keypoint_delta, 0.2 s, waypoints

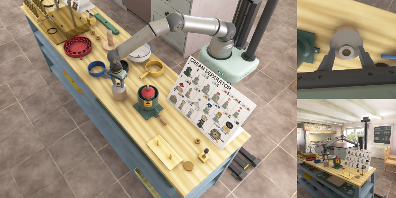R -181 1125 970, 0 100 0, -85 0 52, 53. Base. Camera 2049, 0 80 60, 100 0 0

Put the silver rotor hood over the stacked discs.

R499500500457499527547500472 B500501500
